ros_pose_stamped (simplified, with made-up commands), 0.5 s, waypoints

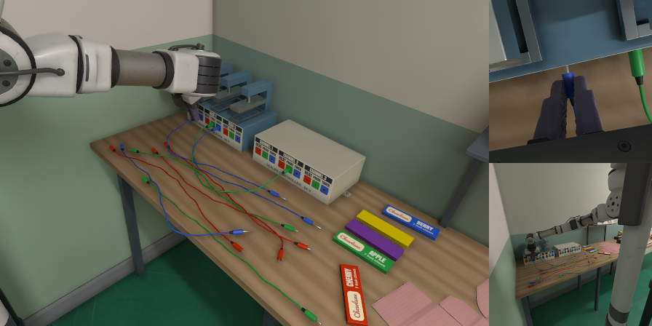R 821 300 54, 34 -1 -94, -1 -100 0, 10. Base. Camera 152 -550 631, 61 55 -58, 70 -71 6
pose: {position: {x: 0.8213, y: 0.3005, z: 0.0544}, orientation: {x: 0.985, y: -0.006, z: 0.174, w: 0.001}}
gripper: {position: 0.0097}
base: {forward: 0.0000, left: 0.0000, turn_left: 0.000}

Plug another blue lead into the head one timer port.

pose: {position: {x: 0.8381, y: 0.3006, z: 0.0549}, orientation: {x: 0.981, y: -0.006, z: 0.195, w: 0.004}}
gripper: {position: 0.0000}
base: {forward: 0.0001, left: 0.0000, turn_left: 0.000}
